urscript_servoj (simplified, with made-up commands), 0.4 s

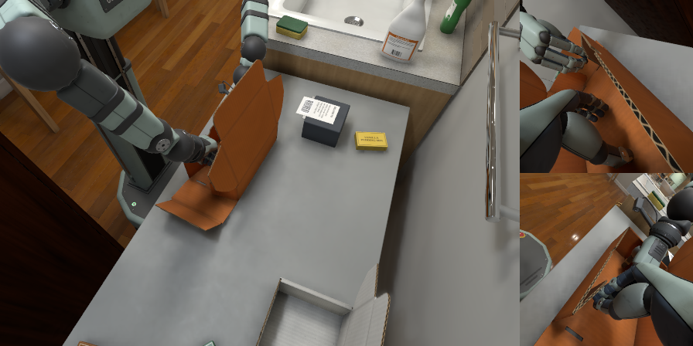R joints 107 29 15 106 -7 -15 -102, 384 -164 61, -12 -6 -99, 9 99 -8, 0, tips 12 36 104, 19 43 106, 3 43 105, -11 42 102. L joints 65 20 79 86 31 9 -124, 429 -44 15, 11 1 -99, -7 100 0, 63, tips 12 -3 105, 17 -80 105, 4 -78 105, -11 -79 102. Torso joints 826. Base. Camera 737 -546 773, -23 49 -84, 90 43 0
right: servoj([1.8693, 0.5083, 0.2683, 1.8448, -0.1237, -0.2647, -1.7832])
right: rq_move(255)
right: set_thumb([0.012, 0.036, 0.104])
right: set_index([0.019, 0.043, 0.106])
right: set_middle([0.003, 0.043, 0.105])
right: set_ring([-0.011, 0.042, 0.102])
left: servoj([1.1394, 0.3510, 1.3707, 1.5037, 0.5433, 0.1648, -2.1699])
left: rq_move(55)
left: set_thumb([0.012, -0.003, 0.105])
left: set_index([0.017, -0.080, 0.105])
left: set_middle([0.004, -0.078, 0.105])
left: set_ring([-0.011, -0.079, 0.102])
set_torso([0.826])
set_base([0.000, 0.000, 0.0000])

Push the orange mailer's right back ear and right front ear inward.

right: servoj([1.8949, 0.5752, 0.2007, 1.8162, -0.1641, -0.2822, -1.8804])
right: rq_move(254)
right: set_thumb([0.012, 0.040, 0.102])
right: set_index([0.018, 0.040, 0.105])
right: set_middle([0.003, 0.042, 0.105])
right: set_ring([-0.011, 0.043, 0.102])
left: servoj([1.1320, 0.3430, 1.3600, 1.4842, 0.5480, 0.1703, -2.1740])
left: rq_move(52)
left: set_thumb([0.012, -0.002, 0.104])
left: set_index([0.017, -0.078, 0.106])
left: set_ring([-0.011, -0.080, 0.102])
set_base([0.000, 0.000, -0.0002])
